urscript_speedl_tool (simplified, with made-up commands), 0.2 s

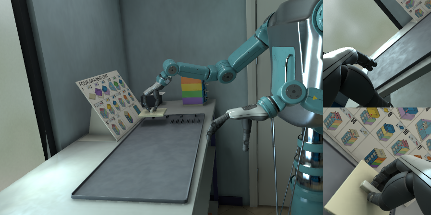R -74 307 1259, 0 100 0, -98 0 21, 8, tips 15 37 123, 21 59 124, 4 61 124. L 170 302 741, -42 91 1, 91 42 -3, 96, tips 15 12 123, 21 -106 124, 4 -106 125. Base. Camera 1184, -2 23 97, 100 9 0

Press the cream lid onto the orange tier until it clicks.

right: speedl(in_tool([-0.013, -0.005, -0.009, 0.00, 0.00, 0.00]), a=5)
right: rq_move(255)
right: set_thumb([-0.001, -0.008, 0.001])
right: set_index([0.000, 0.000, 0.000])
right: set_middle([0.000, 0.005, 0.003])
left: speedl(in_tool([0.000, 0.000, 0.000, 0.00, 0.00, 0.00]), a=5)
left: rq_move(0)
left: set_thumb([0.000, 0.000, 0.000])
left: set_index([0.000, 0.000, 0.000])
left: set_middle([0.000, 0.000, 0.000])
set_base([0.000, 0.000, 0.00])
